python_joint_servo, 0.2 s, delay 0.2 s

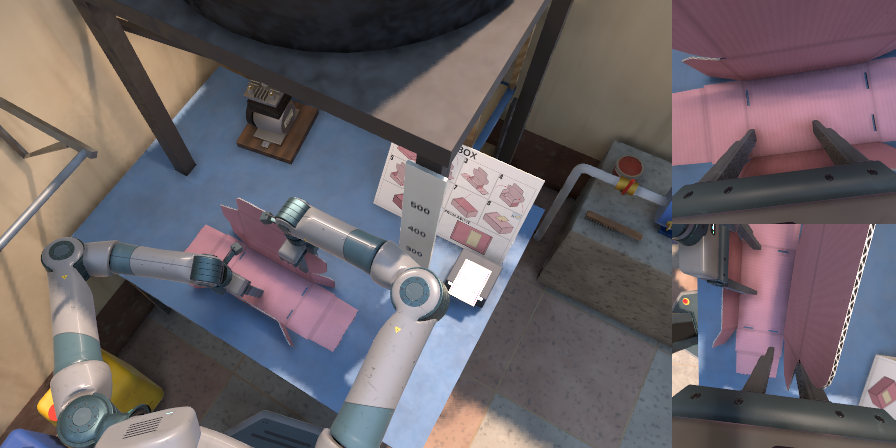R joints 106 17 -104 94 -75 80 -2, 604 -24 171, 0 0 -100, 97 -25 0, 36. L joints 79 44 -94 124 63 -79 69, 543 172 17, 25 -6 -97, -25 -97 0, 104. Torso joints 619. Base. Camera 104 -349 1548, 41 19 -89, 29 -96 -7
right.servo_j([1.851, 0.295, -1.820, 1.633, -1.317, 1.396, -0.032])
right.gripper.move(0.036)
left.servo_j([1.377, 0.768, -1.647, 2.168, 1.093, -1.379, 1.199])
left.gripper.move(0.104)
torso.move(0.619)
base.move(0.000, 0.000, 0.000)

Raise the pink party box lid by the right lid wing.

right.servo_j([1.815, 0.535, -1.823, 1.893, -1.488, 1.208, 0.015])
right.gripper.move(0.050)
left.servo_j([1.352, 0.763, -1.658, 2.150, 1.067, -1.364, 1.203])
torso.move(0.618)
base.move(0.000, 0.000, -0.001)
